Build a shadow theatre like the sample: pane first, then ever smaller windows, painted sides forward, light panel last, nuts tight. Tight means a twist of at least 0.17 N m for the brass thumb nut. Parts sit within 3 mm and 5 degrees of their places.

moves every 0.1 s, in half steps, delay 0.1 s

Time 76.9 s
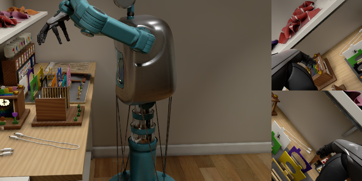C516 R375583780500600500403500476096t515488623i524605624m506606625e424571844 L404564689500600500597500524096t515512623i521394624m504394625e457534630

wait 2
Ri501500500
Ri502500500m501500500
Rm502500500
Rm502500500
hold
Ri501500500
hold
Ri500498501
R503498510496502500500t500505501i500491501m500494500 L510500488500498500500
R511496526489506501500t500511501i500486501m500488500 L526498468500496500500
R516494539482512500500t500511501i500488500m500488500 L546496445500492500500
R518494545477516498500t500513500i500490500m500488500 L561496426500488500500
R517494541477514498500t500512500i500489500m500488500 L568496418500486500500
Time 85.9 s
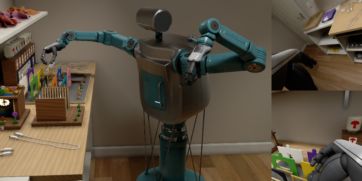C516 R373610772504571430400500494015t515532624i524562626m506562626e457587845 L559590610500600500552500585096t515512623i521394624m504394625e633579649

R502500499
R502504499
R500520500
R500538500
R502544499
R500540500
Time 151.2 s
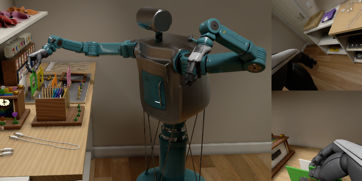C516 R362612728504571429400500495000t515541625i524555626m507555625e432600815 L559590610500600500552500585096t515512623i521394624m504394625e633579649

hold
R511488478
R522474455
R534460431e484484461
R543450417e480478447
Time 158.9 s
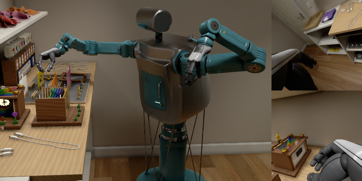C516 R382606715503569428400499495015t515532624i524562626m506561625e432597815 L559590610500600500552500585096t515512623i521394624m504394625e633579649

R457504605502500499500
R457506605
R458506607502500499500
R456504608
R456504606502500499500
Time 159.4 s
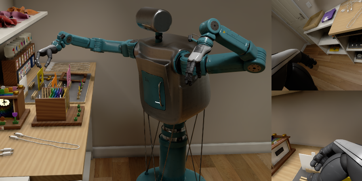C516 R370608747504570429400500495015t515532624i524562626m506561625e441596831 L559590610500600500552500585096t515512623i521394624m504394625e633579649

R457506605
R460506606502500499500
R462506601
R464508593
R473508570
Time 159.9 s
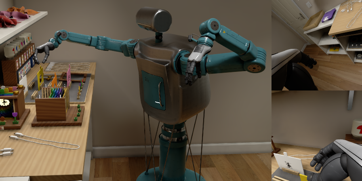C516 R361609771504570429400500494015t515532624i524562626m506561625e447594838 L559590610500600500552500585096t515512623i521394624m504394625e633579649

R484506544
R492504520
hold
R500500500
hold
hold
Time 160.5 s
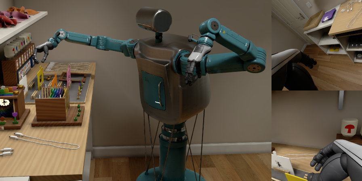C516 R359610777504571429400500494015t515532624i524562626m506561625e448594838 L559590610500600500552500585096t515512623i521394624m504394625e633579649

hold
R500520500
R500540500
R500546500
R500540500
R500524500
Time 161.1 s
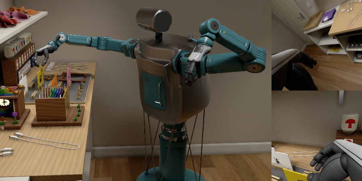C516 R359617777504571429400500494015t515532624i524562626m506561625e449595839 L559590610500600500552500585096t515512623i521394624m504394625e633579649

hold
R500500500
Rt500502500i500496500m500497500
Rt500504500i500494500m500495500
Rt500504500i500494500
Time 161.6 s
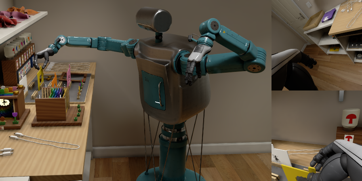C516 R359619777504571429400500494010t515534624i524559626m506559625e449595839 L559590610500600500552500585096t515512623i521394624m504394625e633579649

Rt500504500i500494500m500495500
Rt500504500i500494500m500495500
Rt500504500i500495499m500495500
R500496500t500504500i500496499m500496500
R500482500t500503499m500499499
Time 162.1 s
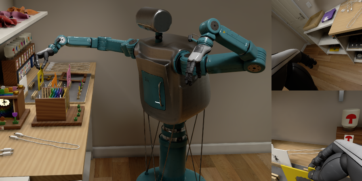C516 R359619777504571429400500495000t515537625i524552626m507553626e449595839 L559590610500600500552500585096t515512623i521394624m504394625e633579649

R500468500t501507497i499496499m500498498
R500464500t501511496i498494498m499497497
R500470500t501510496
R500480500t501510497i498494498m499496499
Rm500496499
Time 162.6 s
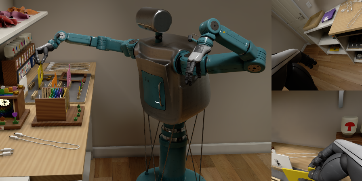C516 R359612777504571429400500495000t515539624i524552626m506553625e448594838 L559590610500600500552500585096t515512623i521394624m504394625e633579649

Rm500495498
hold
hold
hold
hold
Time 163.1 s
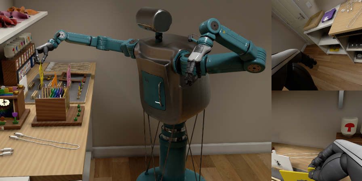C516 R359611777504571429400500495000t515538624i524551626m506553625e448594838 L559590610500600500552500585096t515512623i521394624m504394625e633579649

R502502499
hold
hold
hold
R507492478
R515484454
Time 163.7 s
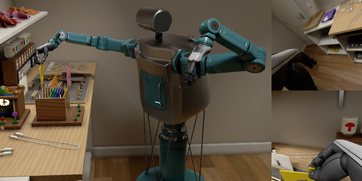C516 R360612777504571429400500495000t515538624i524551626m506553625e448594838 L559590610500600500552500585096t515512623i521394624m504394625e632579649

R522474428e490496489
R527468412e484496481
R532466405498502501500e479496477
R531468403497502499500
R531466403496502500500
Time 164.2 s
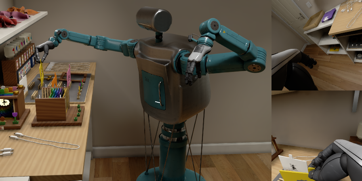C516 R366604755503570429400500495000t515538624i524551626m506553625e443594833 L559590610500600500552500585096t515512623i521394624m504394625e633579649

R531468403
R531468403498504501500
R531466403496504502500
R531466403
R531468403496502502500
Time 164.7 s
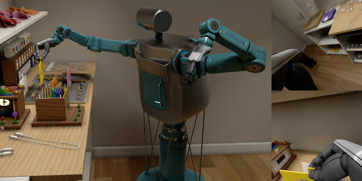C516 R373595729501568427400499498000t515538624i524551626m506553625e433594819 L559590610500600500552500585096t515512623i521394624m504394625e633579649

R533468402496504502500e471484430
R534468404
R532468405497504499500
R531470403497504499500
R536472403496502502500
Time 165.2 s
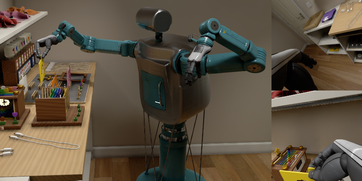C516 R381587703498567425400499501000t515538624i524551626m506553625e426589798 L559590610500600500552500585096t515512623i521394624m504394625e633579649

R541474405496502502500e494476418
R542476407
R544478406498504501500
R545482405
R545488407496502502500
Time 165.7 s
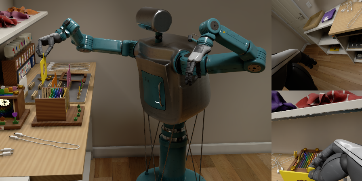C516 R392580677496565424400498504000t515538624i524551626m506553625e426584774 L559590610500600500552500585096t515512623i521394624m504394625e632579649

R540506421e516490431
R531522437498502501500e514498452
R517530464
R505532488
R500520500
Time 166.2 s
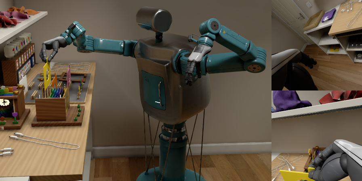C516 R399584660494564424400497505000t515538624i524551626m506553625e428584763 L559590610500600500552500585096t515512623i521394624m504394625e633579649

hold
hold
hold
hold
hold
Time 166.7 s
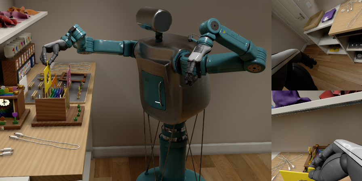C516 R399585660494564423400497505000t515538624i524551626m506553625e428585763 L559590610500600500552500585096t515512623i521394624m504394625e633579649

hold
R498498501
hold
hold
hold
R503516501
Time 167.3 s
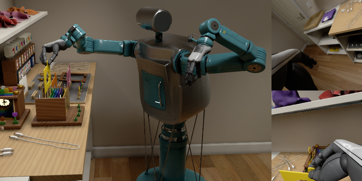C516 R399585661494564423400497505000t515538624i524551626m506553625e428585764 L559590610500600500552500585096t515512623i521394624m504394625e633579649

R505532502498498501500
R503538501t502511496m500496498
R500530500
R502516499
hold
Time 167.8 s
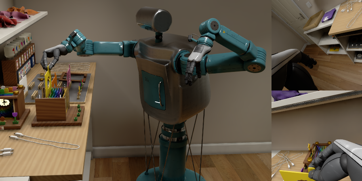C516 R399592661495563423400497504000t515539624i524552626m507553625e427589765 L559590610500600500552500585096t515512623i521394624m504394625e633579649

hold
hold
R498512501
R498528501501502497500
R498546501
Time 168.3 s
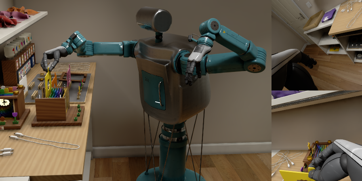C516 R399595661495564423400497504000t515539624i524552626m507553625e427591766 L559590610500600500552500585096t515512623i521394624m504394625e633579649

R500558500e497526508
R500566500e497530513
R500566500e498534510
R500560500e500532509
R500548500
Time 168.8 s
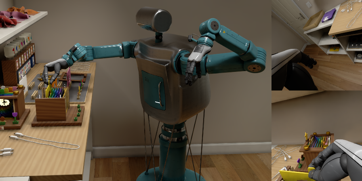C516 R399612661495564423400498505000t515539624i524552626m507553625e427599768 L559590610500600500552500585096t515512623i521394624m504394625e633579649

R500534500
R500524500t502508498i499495498m499497499
R500512500t501503499i500498499m500499499
Rt500499500i500501500m500501500
Rt500499500i500502500m500501500
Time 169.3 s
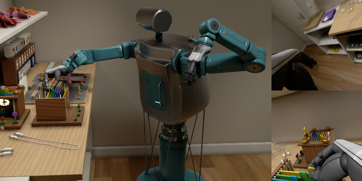C516 R399617661495564423400498505000t516538624i524552626m507554625e427602768 L559590610500600500552500585096t515512623i521394624m504394625e633579649

Rt500498500i500502500m500502500
Rt499497500i500502500m500502500
Rt499494500i499506500m500506500
Rt499492501i499507500
Rt499491501
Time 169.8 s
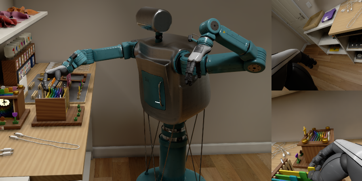C516 R399617661495564423400498505008t516536623i524558626m507559625e427602768 L559590610500600500552500585096t515512623i521394624m504394625e633579649

Rt498490501
Rt498490501
Rt498490502
Rt498490502i500499500
R505500497500498500500t497490502
Rt497489502
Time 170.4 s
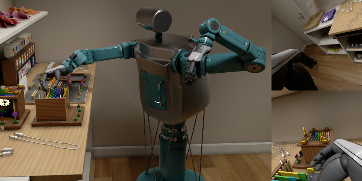C516 R399617661495564423400498505013t516533623i523560626m507561625e427602768 L559590610500600500552500585096t515512623i521394624m504394625e633579649

R505498497
R504486498t497491502
R501466502t499498501i500502500m500501500
R498450510t501503500
R495446525t502508499e494468519
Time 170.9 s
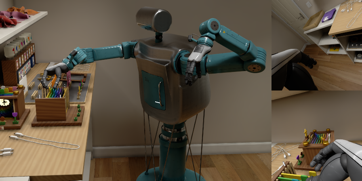C516 R399611662495564423400498504022t514524626i523562626m507561625e427599768 L560590610500600500552500585096t515512623i521394624m504394625e633579649

R490460559502498499500e488476556
R484478591504496498500t501505499e487488588
R480496609504496500500e491498606
R482502613504494500500
R483506612505494497500
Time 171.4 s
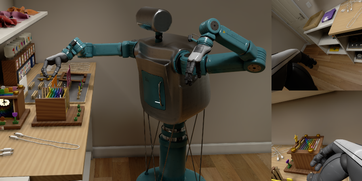C516 R396606688498566425400498501016t515531624i523562626m507562625e425596791 L559590610500600500552500585096t515512623i521394624m504394625e633579649

R481508611505494497500
R481508611505494497500
R482510610506494499500
R482508610504496500500e540488601
R482508610504496498500e548484599
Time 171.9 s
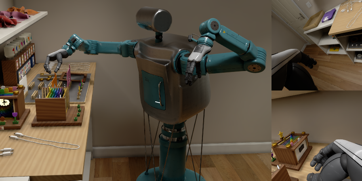C516 R392608715502569428400499497016t515531624i523562626m507562625e433596819 L559590610500600500552500585096t515512623i521394624m504394625e633579649

R482508606504496498500
R484508596504496498500
R487506572
R492504545502500499500
R498504521
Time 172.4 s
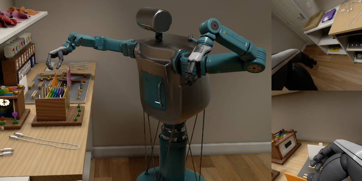C516 R389609737504571429400500494015t515531624i523562626m507562625e445593836 L559590610500600500552500585096t515512623i521394624m504394625e633579649

R499502507
hold
hold
hold
hold
R500520500
